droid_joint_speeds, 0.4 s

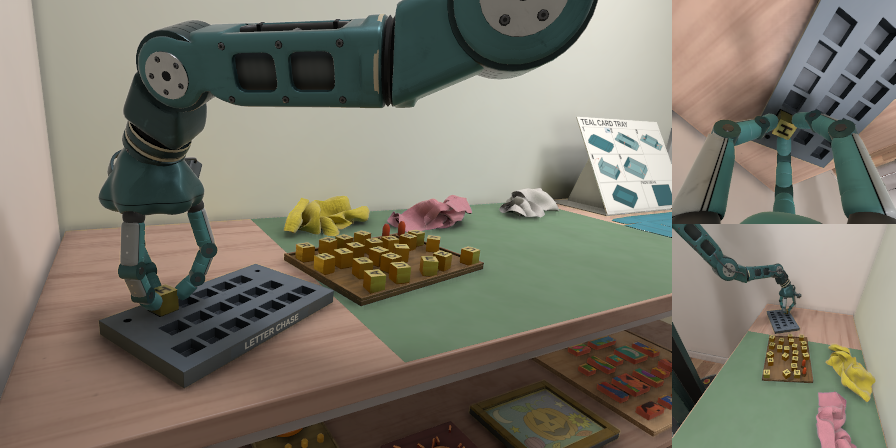R joints -29 27 60 -19 -52 -151, 537 224 45, -2 -2 -100, -99 -11 2, 21, tips 0 -17 152, 18 10 152, -17 10 152. Torso joints 777. Camera 109 419 248, 64 -72 -26, -73 -68 6

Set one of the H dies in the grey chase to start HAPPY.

[0.00, 0.02, -0.10, -0.02, 0.08, 0.03, 0.96, 0.000, 0.000, 0.000, 0.000, 0.000, 0.000, 0.000, 0.000, 0.000, 0.000]
